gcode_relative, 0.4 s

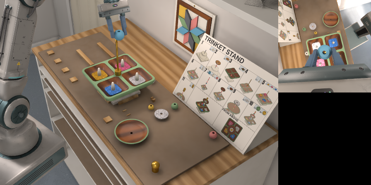R 546 -48 316, -18 -38 -91, -90 43 -1, 40. Base. Camera -283 -844 995, 58 49 -65, 64 -77 0

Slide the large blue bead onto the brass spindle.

G91 G1 X4.5 Y14.8 Z-7.5 A0.0 B0.0 C0.0 S29.6
